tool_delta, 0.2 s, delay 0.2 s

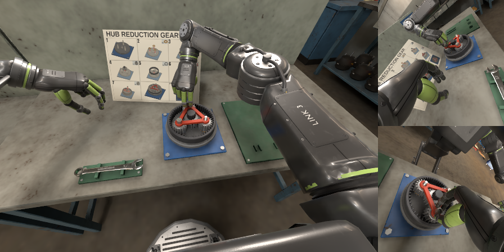R 2 382 437, 1 100 0, -22 0 -97, 11, tips 15 33 124, 24 60 125, 6 60 125, -10 40 60, -21 40 54. L -290 318 338, 16 98 8, -86 18 -48, 26, tips 15 -27 124, 23 -67 126, 6 -67 125, -10 -40 66, -21 -39 59. Base. Head -9 50. Camera 489, 0 77 64, 100 0 0

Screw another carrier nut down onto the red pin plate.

R501500500501500570489t501511497i499496499m500496498r500501498l500502497 L500500500500500500501t500500500i500500500m500499500r500500499l500500500 B500500500
